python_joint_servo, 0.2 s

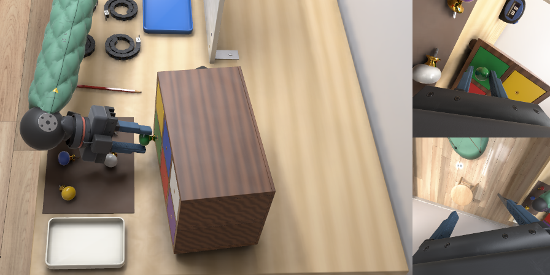R joints 107 27 -85 122 -71 93 -84, 541 48 400, 0 0 -100, 0 100 0, 110. L joints 66 59 -89 101 5 -101 40, 817 552 71, 44 84 -31, -14 41 90, 36. Torso joints 677. Camera 1497 42 1222, -42 43 -80, 61 79 10
right.servo_j([1.866, 0.470, -1.477, 2.126, -1.235, 1.622, -1.466])
right.gripper.move(0.110)
left.servo_j([1.144, 1.023, -1.553, 1.767, 0.094, -1.755, 0.700])
left.gripper.move(0.036)
torso.move(0.677)

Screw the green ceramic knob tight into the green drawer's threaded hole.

left.servo_j([1.218, 1.024, -1.649, 1.769, 0.134, -1.749, 0.291])
left.gripper.move(0.025)
